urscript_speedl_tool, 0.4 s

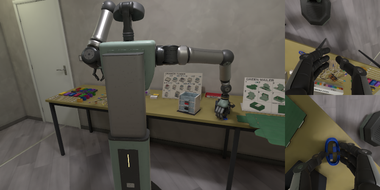R 620 638 1262, 0 100 -1, -91 -1 -42, 40, tips 0 -28 144, 23 27 146, 0 29 146, -23 27 146. L -370 324 1418, -1 100 1, -99 -1 11, 15, tips 0 17 144, 23 -15 146, 0 -16 146, -23 -15 146. Base. Camera 659, -1 32 95, 100 4 0

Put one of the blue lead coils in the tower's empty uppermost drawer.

speedl(in_tool([-0.001, 0.001, -0.081, 0.00, 0.00, 0.00]), a=5) # right
rq_move(205) # right
set_thumb([0.000, -0.010, 0.005]) # right
set_index([0.000, 0.004, 0.002]) # right
set_middle([0.000, 0.002, 0.001]) # right
set_ring([0.000, 0.004, 0.002]) # right
speedl(in_tool([0.000, 0.000, 0.000, 0.00, 0.00, 0.00]), a=5) # left
rq_move(223) # left
set_thumb([0.000, 0.000, 0.000]) # left
set_index([0.000, 0.000, 0.000]) # left
set_middle([0.000, 0.000, 0.000]) # left
set_ring([0.000, 0.000, 0.000]) # left
set_base([0.000, 0.000, 0.000])
